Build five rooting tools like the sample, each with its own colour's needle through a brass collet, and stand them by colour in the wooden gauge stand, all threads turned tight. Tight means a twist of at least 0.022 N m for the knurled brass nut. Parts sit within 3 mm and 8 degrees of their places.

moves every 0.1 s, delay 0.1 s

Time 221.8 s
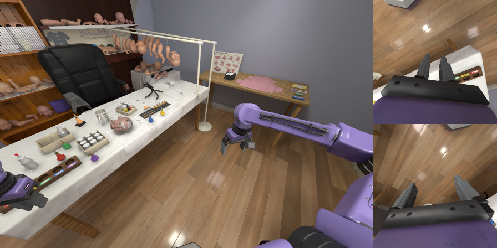C541 R557624344500600500403500476094e619563288 L373625287500600500403500476026e369588206 E486540

B554499482
B560499482
R500501501 B565499479
R501501501 B569499478
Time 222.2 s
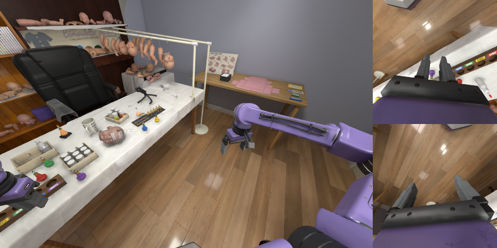C541 R557624344500600500403500476094e619563285 L373625287500600500403500476026e370587201 E486540

B570498477
B571498477
B571498478
B569499480
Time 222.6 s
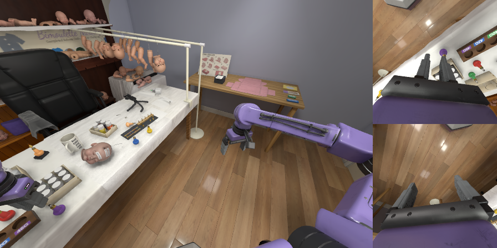C541 R558624344500600500403500476094e619563287 L373625287500600500403500476026e369587205 E486540

B566499480
B561499480
B556499481
B549499484
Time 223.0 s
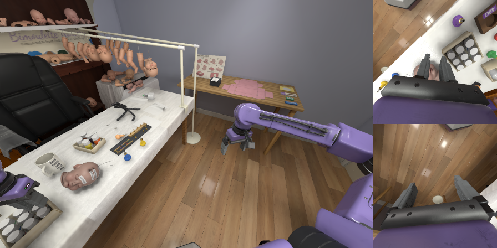C541 R558624344500600500403500476094e620563284 L374625287500600500403500476026e370587201 E486540

B541499487
B532499490
B524500494
B514500497
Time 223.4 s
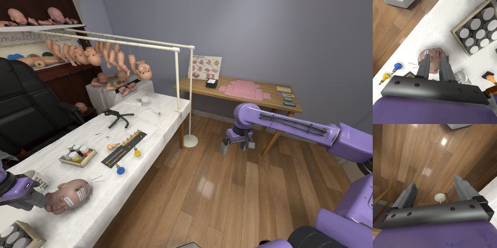C541 R558624344500600500403500476094e619563286 L373625287500600500403500476026e369587204 E486540

B506500499
R500499498 B503500505
B505500516
B509500528
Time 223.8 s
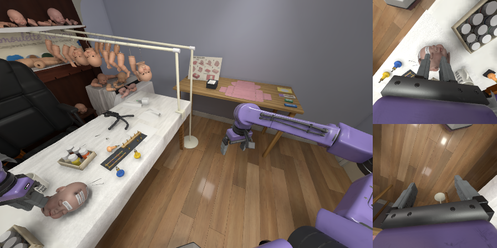C541 R557624344500600500403500476094e619563288 L373624287500600500403500476026e369587206 E486540

R498501502 L498501501 B513500538
B517500546
R498500501 L499500499 B520501555
B523501563
